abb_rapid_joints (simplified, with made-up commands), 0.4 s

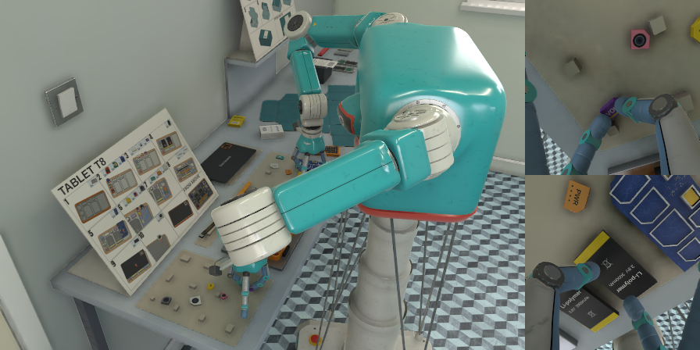R joints 68 54 -107 138 51 -68 -63, 235 -214 46, 0 0 -100, -98 18 0, 34, tips 0 -24 123, 96 0 109, 0 23 123, -97 0 108. L joints 71 55 -105 115 -113 56 85, 343 237 15, -1 -1 -100, 100 5 -1, 10, tips 0 12 122, 93 0 112, 0 -11 121, -95 0 109. Torso joints 513. Base. Camera 195 958 837, 13 -81 -57, -99 -15 -1
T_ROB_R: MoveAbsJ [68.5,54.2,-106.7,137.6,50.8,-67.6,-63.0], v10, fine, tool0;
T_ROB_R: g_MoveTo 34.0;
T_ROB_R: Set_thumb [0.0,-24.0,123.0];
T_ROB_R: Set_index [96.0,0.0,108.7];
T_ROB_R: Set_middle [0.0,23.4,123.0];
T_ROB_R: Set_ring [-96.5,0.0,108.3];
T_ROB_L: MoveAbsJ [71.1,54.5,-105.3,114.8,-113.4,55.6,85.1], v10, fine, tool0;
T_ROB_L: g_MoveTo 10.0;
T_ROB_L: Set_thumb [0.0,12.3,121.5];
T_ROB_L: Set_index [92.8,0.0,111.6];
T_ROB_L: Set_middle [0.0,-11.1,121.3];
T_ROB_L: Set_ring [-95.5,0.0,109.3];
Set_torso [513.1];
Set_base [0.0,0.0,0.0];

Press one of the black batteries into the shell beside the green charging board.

T_ROB_R: g_MoveTo 34.3;
T_ROB_R: Set_thumb [0.0,-24.2,123.0];
T_ROB_R: Set_index [96.2,0.0,108.6];
T_ROB_R: Set_middle [0.0,24.2,123.1];
T_ROB_R: Set_ring [-96.6,0.0,108.5];
T_ROB_L: MoveAbsJ [73.5,55.3,-104.4,117.1,-111.2,57.4,83.4], v60, fine, tool0;
T_ROB_L: g_MoveTo 0.0;
T_ROB_L: Set_thumb [0.0,6.8,119.6];
T_ROB_L: Set_index [86.2,0.0,116.2];
T_ROB_L: Set_middle [0.0,-1.3,116.8];
T_ROB_L: Set_ring [-87.0,0.0,116.2];
